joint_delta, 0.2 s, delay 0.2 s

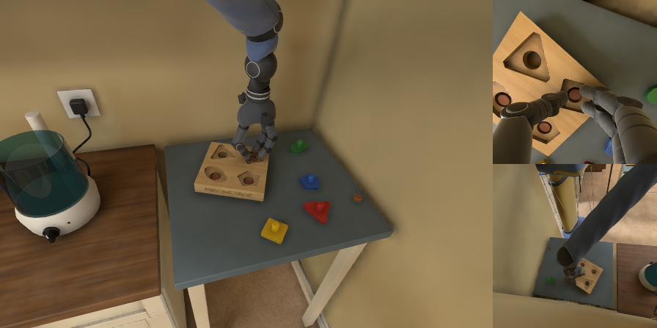R joints 92 21 121 101 58 -5 -62, 417 -789 57, 0 -1 -100, -85 -53 0, 19, tips 0 -22 176, 15 17 178, -15 22 179. Torso joints 855. Base. Camera 431 -177 551, 1 -75 -67, -100 -5 5

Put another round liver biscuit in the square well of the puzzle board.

R503498497503502502499520t500485500i500517500m500512500 B500500500
